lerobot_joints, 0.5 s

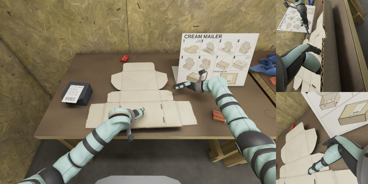R joints 40 28 -9 53 99 -70 64, 611 -211 841, 0 96 -28, 76 -18 -63, 60, tips 13 -11 103, 13 88 104, 5 37 63. L joints 22 12 -39 103 30 -80 18, 439 14 791, 23 16 -96, -65 76 -3, 81, tips 11 12 103, 17 -90 104, 4 -90 105. Torso joints 269. Base. Head 0 45. Camera 122 -2 1392, 63 0 -77, 0 -100 0
{"right_j1.pos": 39.7, "right_j2.pos": 28.4, "right_j3.pos": -8.6, "right_j4.pos": 53.4, "right_j5.pos": 99.2, "right_j6.pos": -70.5, "right_j7.pos": 64.5, "right_grip.pos": 75, "right_thumb_x.pos": 13.2, "right_thumb_y.pos": -10.8, "right_thumb_z.pos": 103.2, "right_index_x.pos": 13.1, "right_index_y.pos": 87.7, "right_index_z.pos": 104.3, "right_middle_x.pos": 5.3, "right_middle_y.pos": 36.6, "right_middle_z.pos": 62.6, "left_j1.pos": 22.4, "left_j2.pos": 12.3, "left_j3.pos": -39.3, "left_j4.pos": 103.1, "left_j5.pos": 29.5, "left_j6.pos": -79.5, "left_j7.pos": 18.0, "left_grip.pos": 100, "left_thumb_x.pos": 10.6, "left_thumb_y.pos": 11.8, "left_thumb_z.pos": 102.6, "left_index_x.pos": 17.5, "left_index_y.pos": -89.6, "left_index_z.pos": 104.0, "left_middle_x.pos": 3.6, "left_middle_y.pos": -89.9, "left_middle_z.pos": 105.2, "t1.pos": 269.4, "forward.pos": 0.0, "left.pos": 0.0, "turn_left.pos": 0.0, "pan.pos": 0.1, "tilt.pos": 45.0}

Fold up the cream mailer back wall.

{"right_j1.pos": 40.0, "right_j2.pos": 27.9, "right_j3.pos": -8.8, "right_j4.pos": 52.6, "right_j5.pos": 98.7, "right_j6.pos": -70.0, "right_j7.pos": 63.8, "right_grip.pos": 74, "right_thumb_x.pos": 13.2, "right_thumb_y.pos": -10.9, "right_thumb_z.pos": 103.2, "right_index_x.pos": 13.1, "right_index_y.pos": 89.5, "right_index_z.pos": 104.2, "right_middle_x.pos": 5.3, "right_middle_y.pos": 36.0, "right_middle_z.pos": 62.0, "left_j1.pos": 22.1, "left_j2.pos": 13.1, "left_j3.pos": -39.6, "left_j4.pos": 102.1, "left_j5.pos": 29.1, "left_j6.pos": -76.8, "left_j7.pos": 17.1, "left_grip.pos": 92, "left_thumb_x.pos": 19.9, "left_thumb_y.pos": 6.6, "left_thumb_z.pos": 104.7, "left_index_x.pos": 19.6, "left_index_y.pos": -88.7, "left_index_z.pos": 104.0, "left_middle_x.pos": 3.6, "left_middle_y.pos": -89.2, "left_middle_z.pos": 105.7, "t1.pos": 268.9, "forward.pos": 0.0, "left.pos": 0.0, "turn_left.pos": 0.0, "pan.pos": 0.1, "tilt.pos": 45.0}
